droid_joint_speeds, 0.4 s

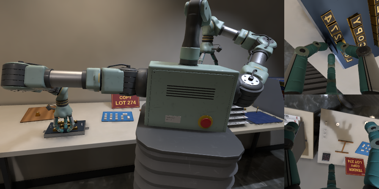R joints 120 35 -82 100 -114 140 108, 421 -165 411, 0 0 -100, 0 100 0, 142, tips 0 -82 147, 71 41 147, -71 41 147. L joints 81 110 -105 113 -119 75 5, 216 589 46, 7 2 -100, 92 38 7, 23, tips 0 20 147, 16 -9 146, -17 -11 146. Torso joints 409. Base. Camera -565 120 519, 96 6 -29, 8 -99 6

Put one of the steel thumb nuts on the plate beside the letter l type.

[0.00, 0.00, 0.00, 0.00, 0.00, 0.00, 0.00, 0.00, 0.000, 0.000, 0.000, 0.000, 0.000, 0.000, 0.000, 0.000, 0.000, -0.01, 0.01, 0.04, 0.01, 0.00, 0.03, -0.02, 0.84, 0.000, 0.000, 0.000, 0.000, 0.000, 0.000, 0.002, 0.003, 0.001, 0.000, 0.000, 0.000, 0.000]
